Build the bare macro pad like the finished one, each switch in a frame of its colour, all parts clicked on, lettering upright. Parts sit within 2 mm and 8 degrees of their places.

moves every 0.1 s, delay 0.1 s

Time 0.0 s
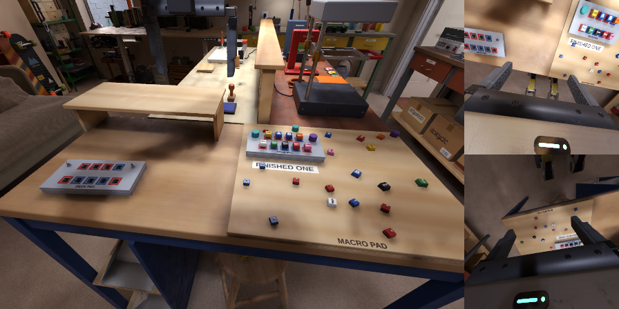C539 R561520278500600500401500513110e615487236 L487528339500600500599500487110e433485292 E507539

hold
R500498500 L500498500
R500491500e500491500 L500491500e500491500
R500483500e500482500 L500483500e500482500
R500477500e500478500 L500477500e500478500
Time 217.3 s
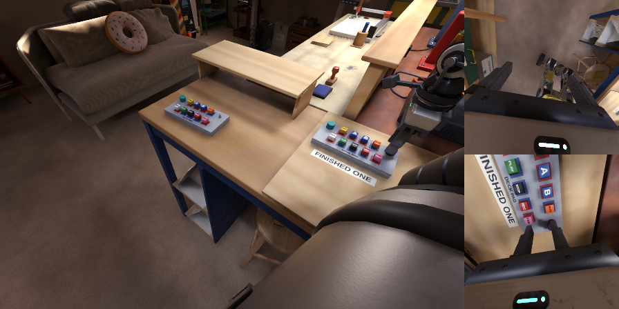C549 R607593334500600500562500579035e620542263 L397534234500600500563500578110e389512170 E466549

R559500481500501500500e499500481
R559500481e500496488
R559500481e500496492
R560501481500501499500e500497497
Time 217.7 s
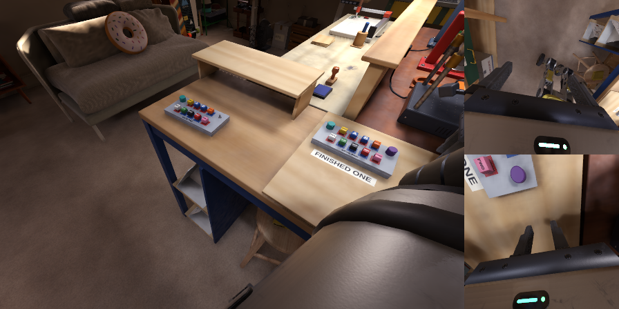C549 R633593326499600500563500578035e620542255 L397534234500600500563500578110e389512170 E466549

R559503481e501496503
R559505481e502494510
R556508483e502498518
R551511485500501499500
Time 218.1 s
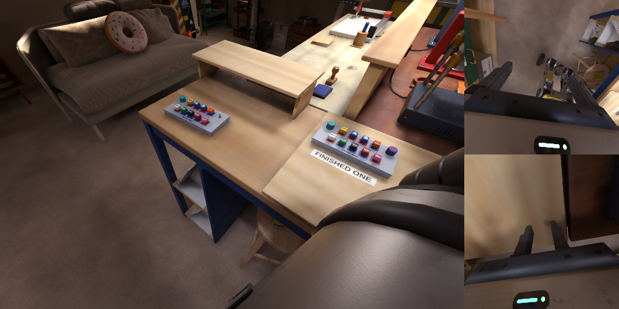C549 R659594317499600500564500577035e620540256 L397534234500600500563500578110e389512170 E466549

R540513488
R527513492
R515511497
hold
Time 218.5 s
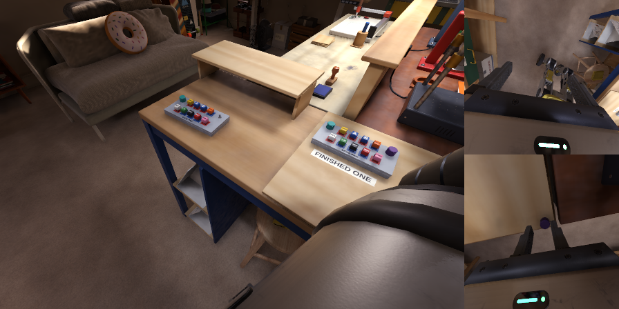C549 R676599311499600500565500576035e621540265 L397534234500600500563500578110e389512170 E466549

hold
hold
hold
R500502501
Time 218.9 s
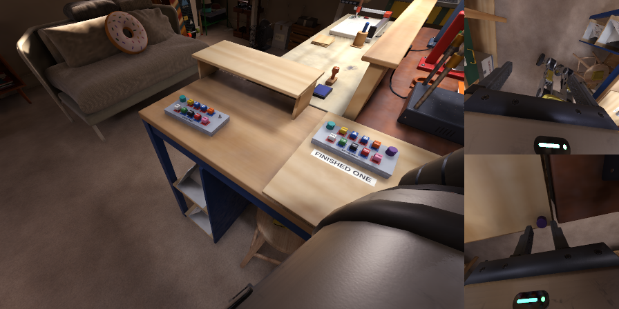C549 R678601311500600500564500576035e621541267 L397534234500600500563500578110e389512170 E466549

R499504502
R499509502
R499512501
R500511500
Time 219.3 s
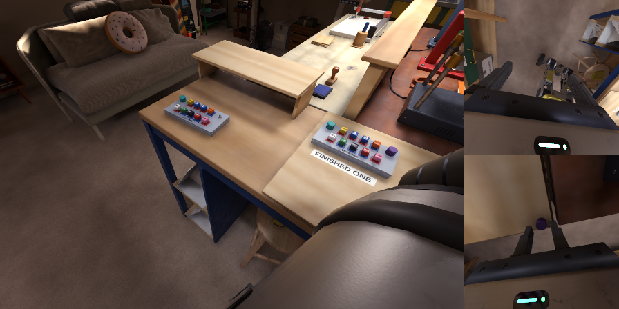C549 R678603311500600500564500576035e620542268 L397534234500600500563500578110e389512170 E466549

R500508500
R500504500
R500501500499500500473
hold
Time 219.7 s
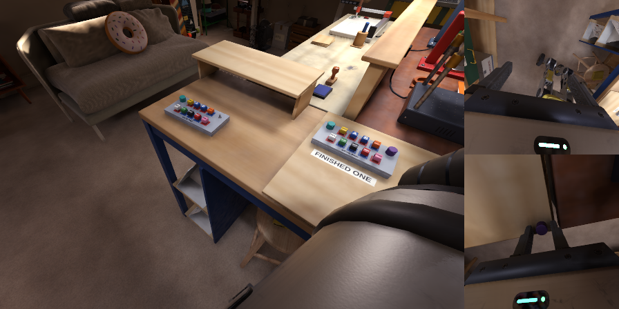C549 R678606311500600500564500576035e620543268 L397534234500600500563500578110e389512170 E466549

R500500501500500500500
R500500500
R500498500
R500491500
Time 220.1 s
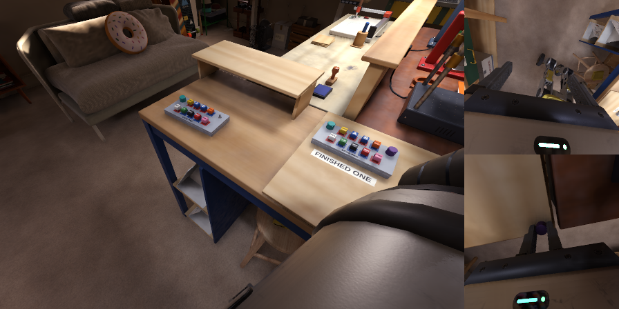C549 R678606311500600500564500576021e620543269 L397534234500600500563500578110e389512170 E466549

R498483501
R489478504
R477477508
R462480514500499500500e500498475
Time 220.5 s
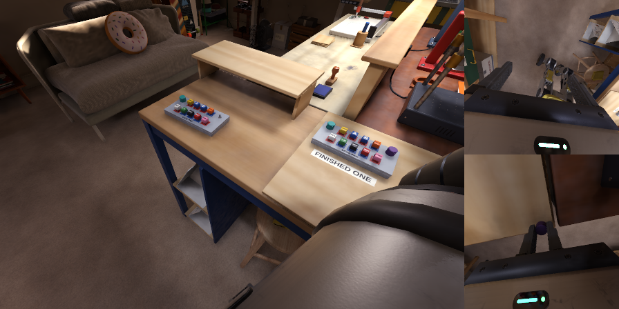C549 R674599313500600500564500576021e621540266 L397534234500600500563500578110e389512170 E466549

R449484519e499502478
R443489522e499504486
R441493522500499501500e499504493
R441497522e499505498
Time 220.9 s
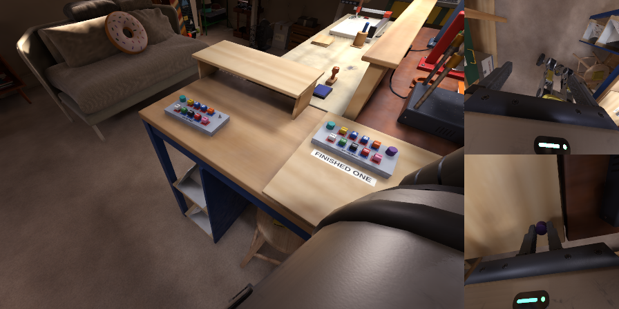C549 R653592321501600500564500577021e621540257 L397534234500600500563500578110e389512170 E466549

R441499522e500503505
R441500523500499501500e500504511
R440500523
R441501523500499501500
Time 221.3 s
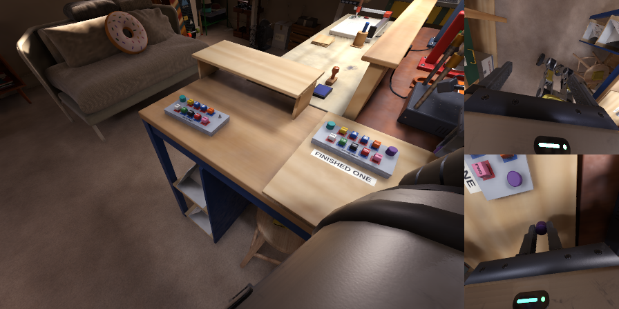C549 R627592331501600500562500578021e620542258 L397534234500600500563500578110e389512170 E466549

R441501522e500499525
R441500522e498500531
R442500522500499500500e497498533
R442500522e494494540
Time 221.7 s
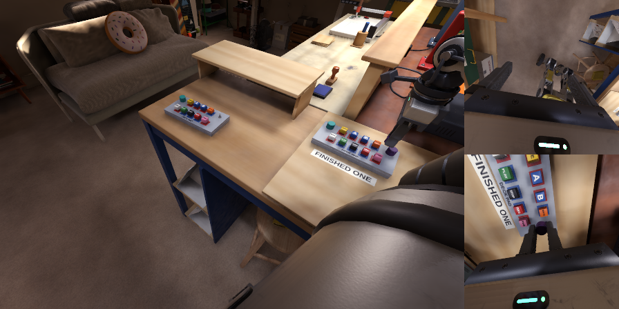C549 R602592340500600499562500579021e620541269 L397534234500600500563500578110e389512170 E466549

R442500522500499501500e492492541
R441500522e488488545
R441500522e484487546
R442500522500499500500
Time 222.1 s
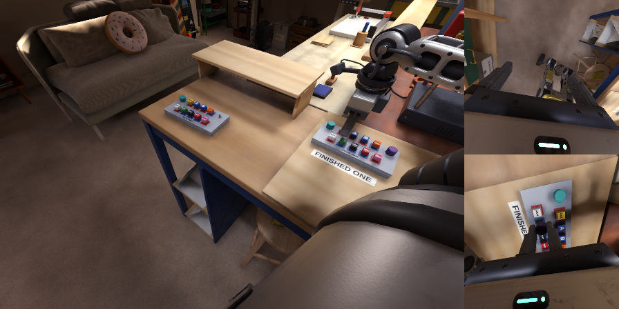C549 R576592350500600499561500580021e617537287 L397534234500600500563500578110e389512170 E466549

R442499522
R442500521
R442500522501499501500
R442500522
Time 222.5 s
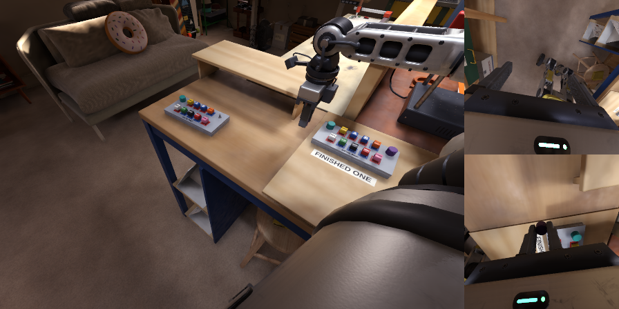C549 R551592359501600499560500580021e605530309 L397534234500600500563500578110e389512170 E466549

R441500522
R441500522500499500500e451487534
R441501522e447490530
R442501522501499500500e445494525
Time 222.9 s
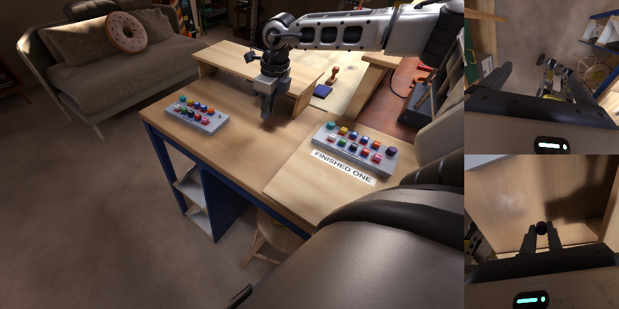C549 R526592369500600499559501581021e585525326 L397534234500600500563500578110e389512170 E466549

R443504521e443498520
R447506519501499501500
R453508517
R466510513500499500500
